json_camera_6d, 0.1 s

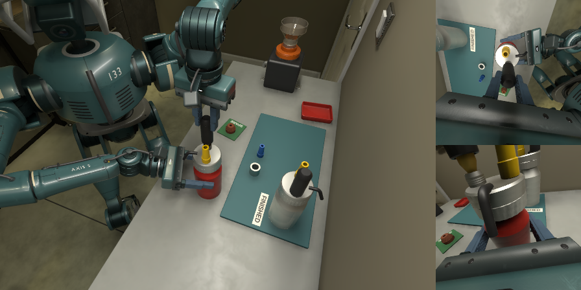R -23 73 670, 97 14 18, 0 77 -64, 74. L -26 -51 552, 0 64 77, -91 -33 27, 28. Base. Camera 1502, 0 -64 -77
{"right": {"position": [-0.023, 0.073, 0.670], "rotation": [0.228, -0.623, -0.749, 0.004, 0.769, -0.639], "gripper": 0.074}, "left": {"position": [-0.026, -0.051, 0.552], "rotation": [-0.423, 0.697, -0.579, -0.906, -0.329, 0.267], "gripper": 0.028}, "base": [0.000, 0.000, 0.000]}

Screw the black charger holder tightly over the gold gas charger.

{"right": {"position": [-0.023, 0.074, 0.673], "rotation": [0.231, -0.624, -0.746, 0.005, 0.768, -0.640], "gripper": 0.063}, "left": {"position": [-0.026, -0.039, 0.566], "rotation": [-0.424, 0.695, -0.581, -0.906, -0.329, 0.267], "gripper": 0.016}, "base": [0.000, 0.000, 0.000]}
